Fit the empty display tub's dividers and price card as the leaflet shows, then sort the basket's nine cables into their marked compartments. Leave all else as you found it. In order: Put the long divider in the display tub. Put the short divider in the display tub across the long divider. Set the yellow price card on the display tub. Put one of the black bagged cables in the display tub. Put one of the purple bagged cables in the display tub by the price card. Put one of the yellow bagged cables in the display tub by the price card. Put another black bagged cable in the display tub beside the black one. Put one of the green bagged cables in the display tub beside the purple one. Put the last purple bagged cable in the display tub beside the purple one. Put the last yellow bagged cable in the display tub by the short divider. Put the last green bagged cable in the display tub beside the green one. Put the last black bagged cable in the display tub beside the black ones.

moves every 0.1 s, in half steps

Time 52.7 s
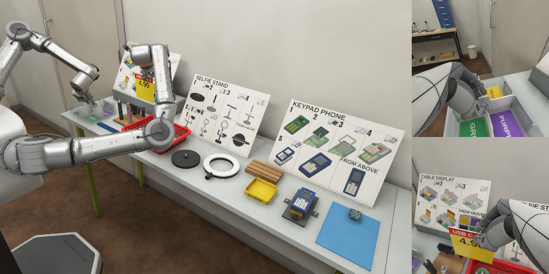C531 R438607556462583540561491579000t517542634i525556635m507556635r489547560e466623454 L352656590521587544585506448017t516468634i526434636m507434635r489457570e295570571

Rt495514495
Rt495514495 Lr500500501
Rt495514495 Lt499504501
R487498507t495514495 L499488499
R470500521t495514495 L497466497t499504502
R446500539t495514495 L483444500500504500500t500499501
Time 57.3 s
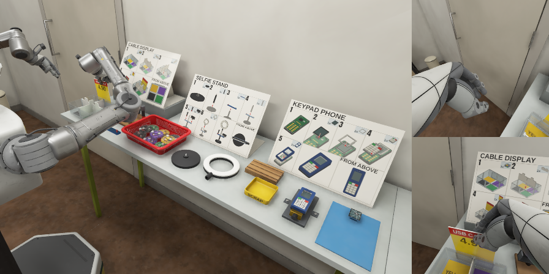C531 R367635607465585539562490578000t517543634i526557635m507557635r489547560e426622507 L304627610545586522543500410015t516465634i526434636m507434635r489457571e210596551

R513510490507502507500t495514495
R511512492506500506500t494514495
R506508494t494514495
Rt494514495
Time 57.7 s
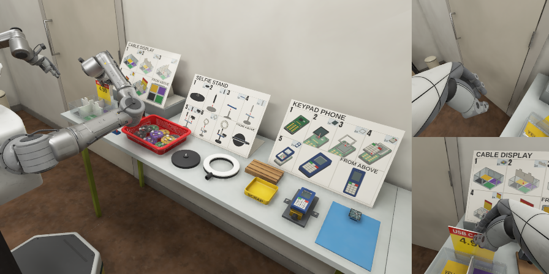C531 R369637606462583542563490577000t517543634i526557635m507557635r489547560e429626505 L304627610545587522543500410015t516465634i526434636m507434635r489457571e210596551

Rt494514495
Rt494514495
R501500496t494514495
R501514496t494514495
R501528496t494514495
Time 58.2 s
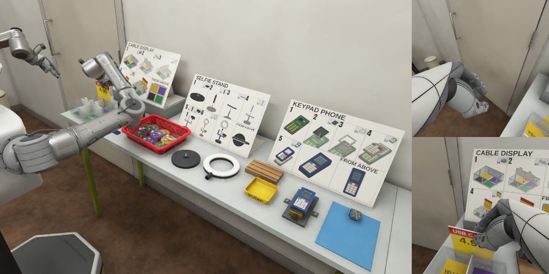C531 R369638606462583541563490577000t517543634i526557635m507557635r489547560e430627505 L304627610545586522543500410015t516465634i526434636m507434635r489457571e210596551

R501532496t494514495
R501528496t494514495e501528499
R500522497t494514495
R500516497t494514495
